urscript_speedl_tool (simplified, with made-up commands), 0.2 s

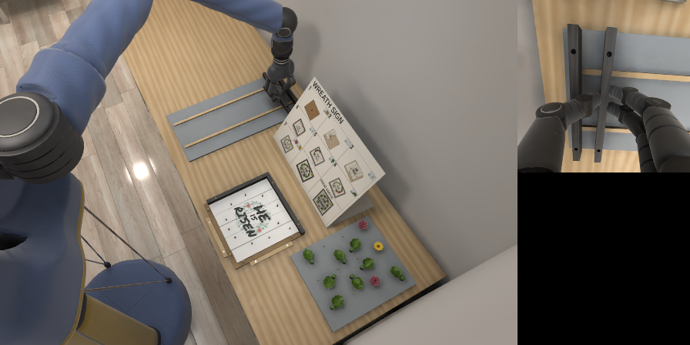R 67 1144 1028, 0 100 0, -88 0 -47, 7, tips 0 -15 176, 15 16 178, -15 15 177. Base. Camera 1187, -1 87 50, 100 2 0

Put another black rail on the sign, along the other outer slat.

speedl(in_tool([0.001, 0.003, -0.038, 0.00, 0.00, 0.00]), a=5)
rq_move(255)
set_thumb([0.000, 0.000, 0.000])
set_index([0.000, 0.000, 0.000])
set_middle([0.000, 0.000, 0.000])
set_base([0.000, 0.000, 0.00])
